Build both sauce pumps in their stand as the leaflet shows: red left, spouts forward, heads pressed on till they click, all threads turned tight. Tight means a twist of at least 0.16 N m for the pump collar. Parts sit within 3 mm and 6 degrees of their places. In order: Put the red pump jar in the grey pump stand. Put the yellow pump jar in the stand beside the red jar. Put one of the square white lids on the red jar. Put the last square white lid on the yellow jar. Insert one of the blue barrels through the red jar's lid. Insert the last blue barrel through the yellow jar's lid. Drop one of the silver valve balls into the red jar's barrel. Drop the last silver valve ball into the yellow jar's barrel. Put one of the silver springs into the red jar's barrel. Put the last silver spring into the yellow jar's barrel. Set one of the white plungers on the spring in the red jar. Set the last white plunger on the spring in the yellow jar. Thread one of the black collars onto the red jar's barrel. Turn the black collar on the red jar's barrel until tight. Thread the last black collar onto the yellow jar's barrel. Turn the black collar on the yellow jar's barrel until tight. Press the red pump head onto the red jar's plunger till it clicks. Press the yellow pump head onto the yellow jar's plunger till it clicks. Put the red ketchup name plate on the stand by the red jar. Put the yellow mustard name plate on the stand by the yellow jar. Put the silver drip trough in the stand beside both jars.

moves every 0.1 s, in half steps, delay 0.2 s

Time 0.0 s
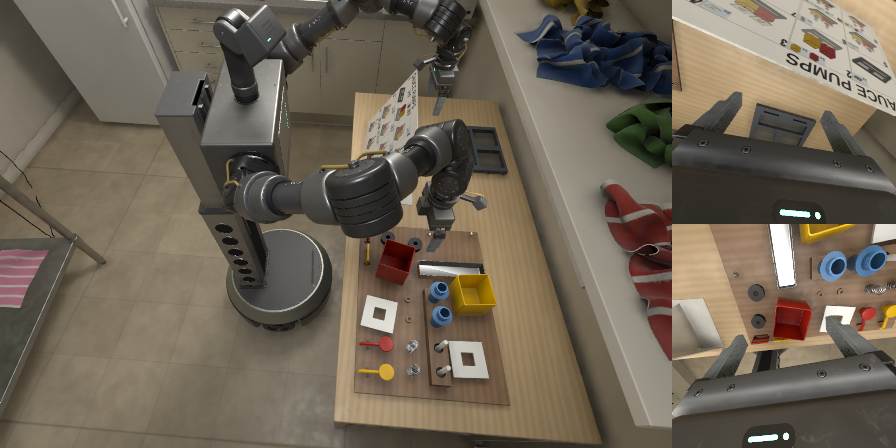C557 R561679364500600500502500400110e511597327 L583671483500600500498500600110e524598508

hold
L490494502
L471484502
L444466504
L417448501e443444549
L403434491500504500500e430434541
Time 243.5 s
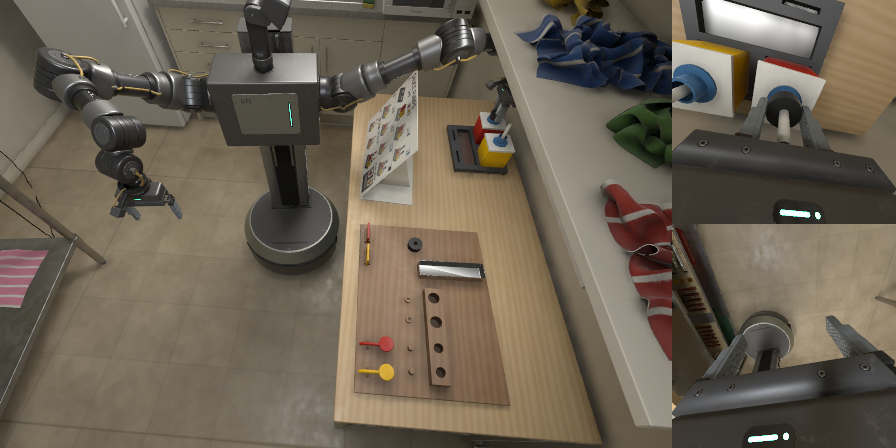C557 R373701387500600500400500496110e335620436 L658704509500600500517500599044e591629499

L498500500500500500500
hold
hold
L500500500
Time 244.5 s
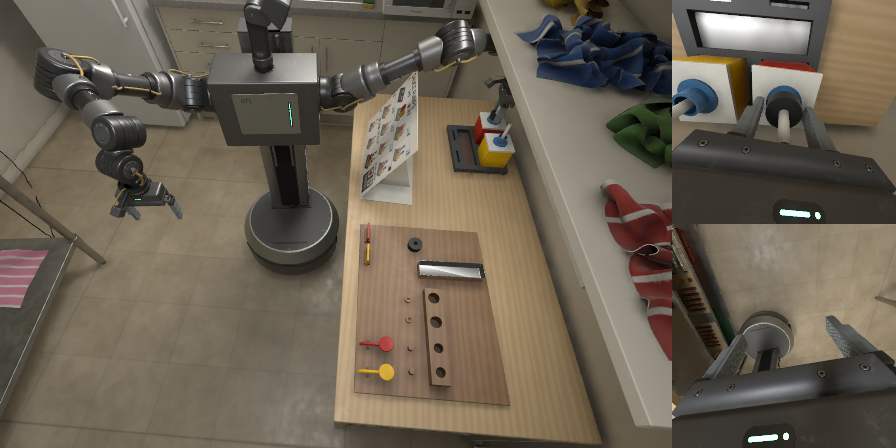C557 R374701387500600500400500496110e335620436 L658705509500600500516500599054e591630499

L500498500500374500500
L500500500500376500500
L500500500500374498500
L498500500500374500500
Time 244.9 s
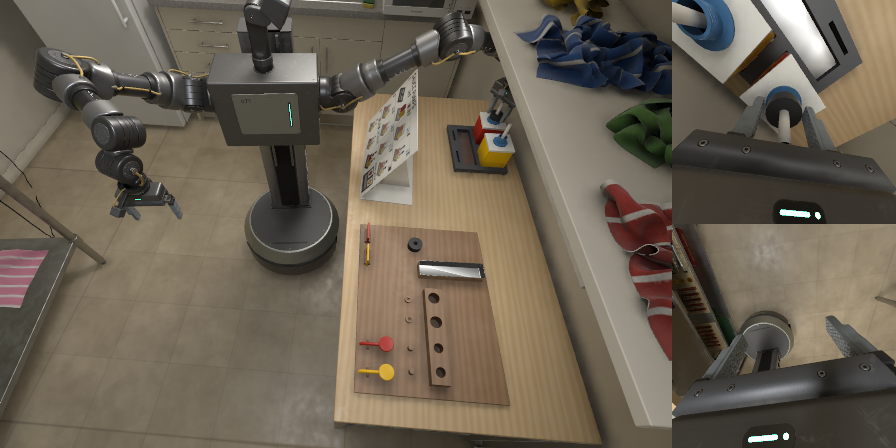C557 R373701387500600500400500496110e335620436 L658704509500600500430500571054e588625501

L500498500500374500500
L500498500500376500500
L500500500502374500500
L500500500502376500500
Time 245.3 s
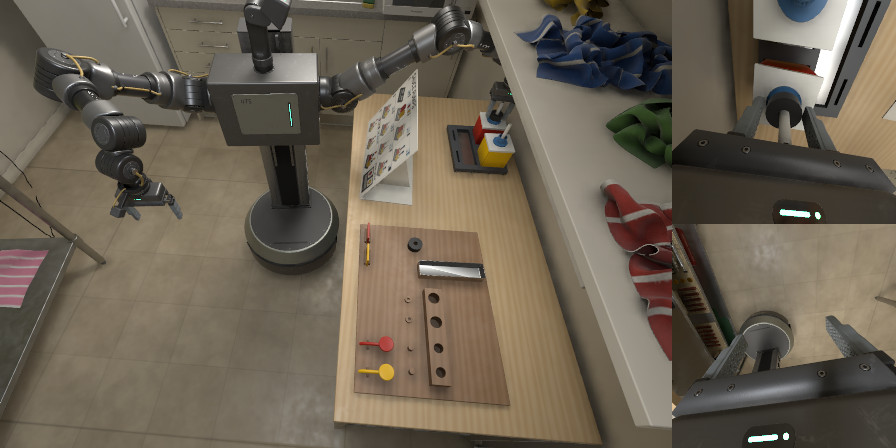C557 R373701387500600500400500496110e335620436 L658704509500600499400500495054e586622504

L500500500500374500500
L500498500500374498500
L500498500500374500500
L500498500502374500500
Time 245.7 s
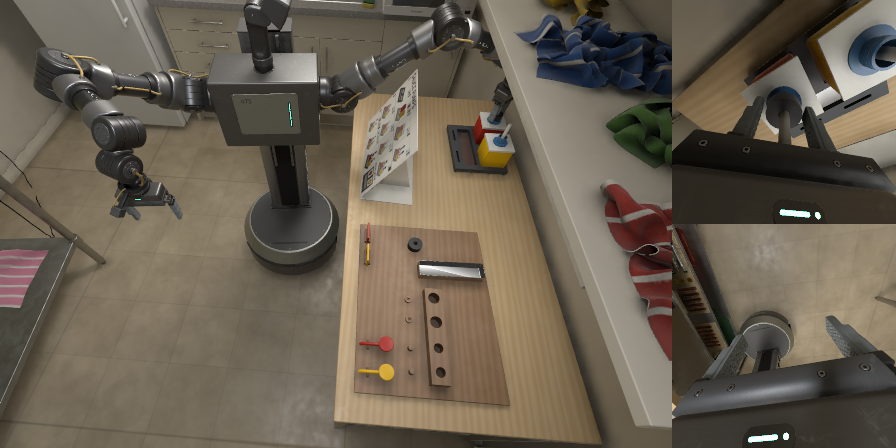C557 R373701387500600500400500496110e335620436 L658705509500600500438500422054e586621507

L500500500500374500500
L500500500500376500500
L498500502500376500500
L500500502500374500500
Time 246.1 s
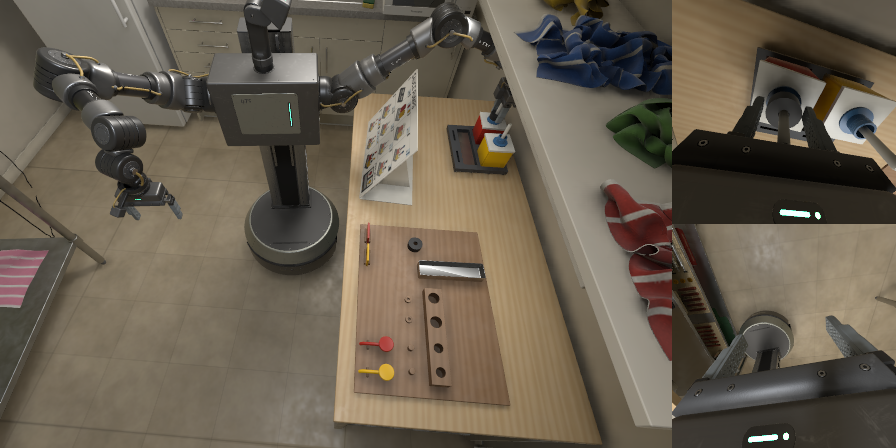C557 R373701387500600500400500496110e335620436 L658704509500600500507500400054e586622509

L500500500500374500500
L500500498500382502481
L500500500500422502500
L498502500502464502500
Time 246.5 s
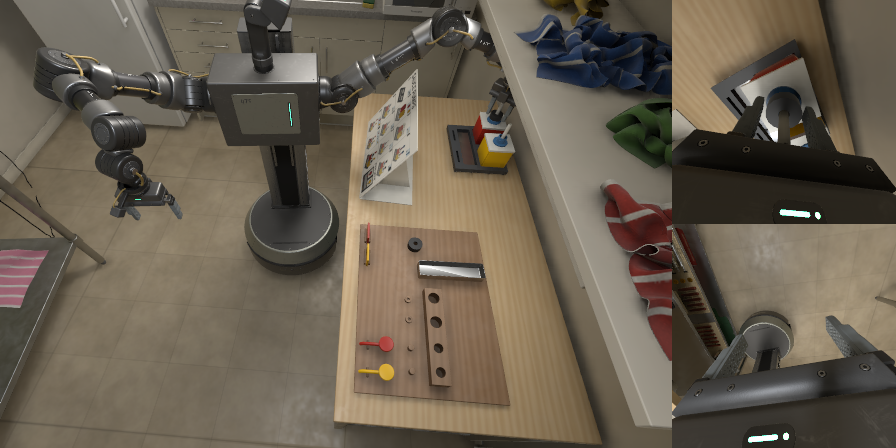C557 R373701387500600500400500496110e335620436 L658704509501600499579499439054e587624512

hold
hold
L500502500500502500500
hold
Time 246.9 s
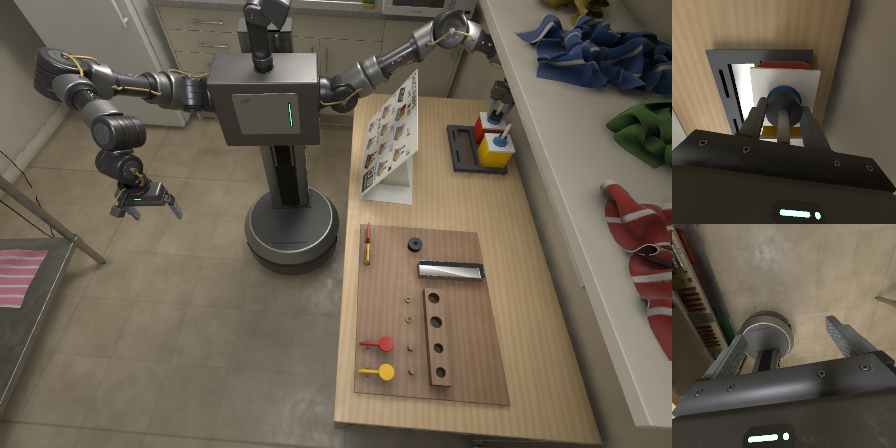C557 R373701387500600500400500496110e335620436 L658704509500600500595500470045e589626512

hold
L500502502500544500500
L500502502500590500500
L500502500500618500500
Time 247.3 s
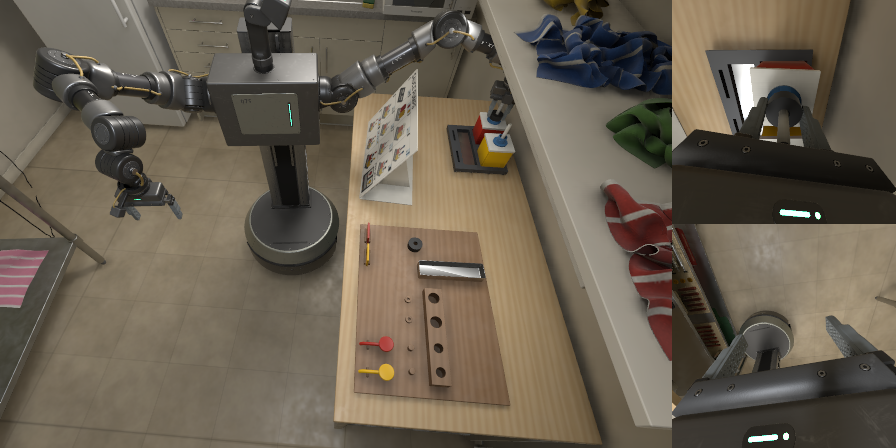C557 R373701387500600500400500496110e335620436 L658704509500600500595500468044e588626512

L500502500502620500500
L500502500502620500500
L500502500500620500500
L500502500500618500500
